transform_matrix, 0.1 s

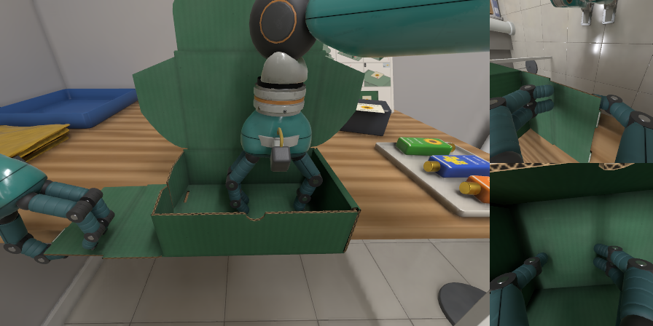R 459 -41 18, 0 0 -100, 2 100 0, 69, tips 0 -45 145, 12 41 145, -12 41 145. L 392 215 -2, 2 -49 -87, -2 87 -49, 47, tips 0 33 130, 12 -31 131, -12 -32 131. Base. Head 0 30. Camera 198 0 240, 87 0 -50, 0 -100 0
right matrix: -1.000 0.017 0.001 0.459 0.017 1.000 0.000 -0.041 -0.001 0.000 -1.000 0.018; gripper: 0.069; thumb: 0.000 -0.045 0.145; index: 0.012 0.041 0.145; middle: -0.012 0.041 0.145
left matrix: -1.000 -0.016 0.022 0.392 -0.025 0.869 -0.493 0.215 -0.011 -0.494 -0.870 -0.002; gripper: 0.047; thumb: 0.000 0.033 0.130; index: 0.012 -0.031 0.131; middle: -0.012 -0.032 0.131
base: 0.000 0.000 0.000
head: -0.001 0.525

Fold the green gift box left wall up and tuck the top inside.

right matrix: -1.000 0.018 -0.003 0.459 0.018 1.000 0.008 -0.042 0.003 0.008 -1.000 0.011; gripper: 0.071; thumb: 0.000 -0.047 0.146
left matrix: -1.000 -0.020 0.024 0.392 -0.028 0.896 -0.443 0.208 -0.013 -0.444 -0.896 0.016
